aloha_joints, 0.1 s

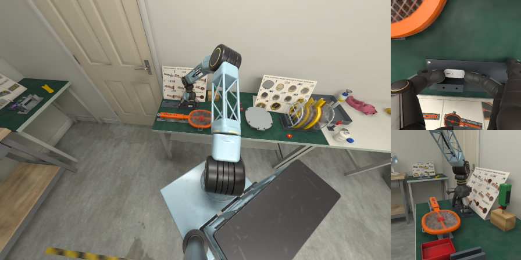R joints 40 64 30 81 -40 46 -46, 778 -295 19, -1 -2 -100, 64 77 -2, 37, tips 0 -33 158, 30 109 169, 0 27 160, -30 111 168. Torso joints 572. Camera 0 163 912, 47 -32 -82, -55 -83 0
[0.704, 1.123, 0.524, 1.411, -0.705, 0.810, -0.799, 0.24, 0.000, -0.033, 0.158, 0.030, 0.109, 0.169, 0.000, 0.027, 0.160, -0.030, 0.111, 0.168, 0.572]

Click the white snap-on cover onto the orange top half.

[0.702, 1.124, 0.522, 1.410, -0.707, 0.811, -0.797, 0.14, 0.000, -0.027, 0.156, 0.030, 0.101, 0.174, 0.000, 0.018, 0.157, -0.030, 0.103, 0.173, 0.572]
